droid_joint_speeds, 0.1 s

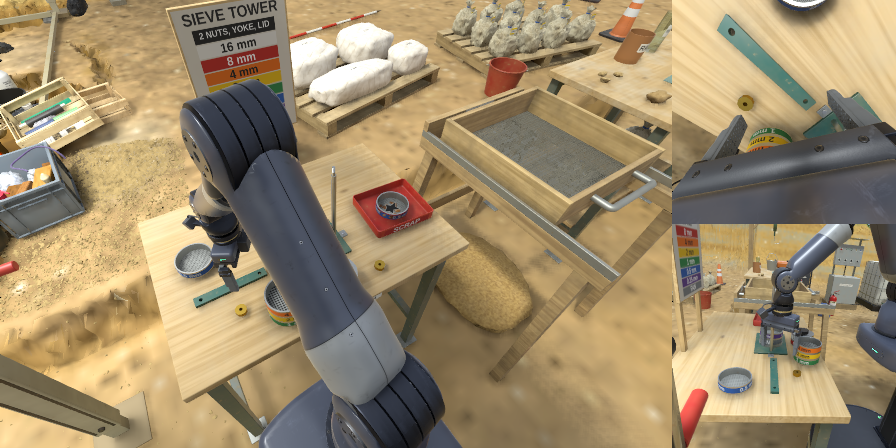R joints -8 48 87 0 46 -49, 521 69 93, -1 0 -100, 85 -53 -1, 110. Torso joints 516. Base. Camera 7 112 779, 55 -35 -76, -54 -84 0

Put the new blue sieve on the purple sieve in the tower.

[-0.17, 0.49, -0.86, 0.00, 0.37, 0.17, 0.00, 0.000, 0.000, 0.000, 0.00]
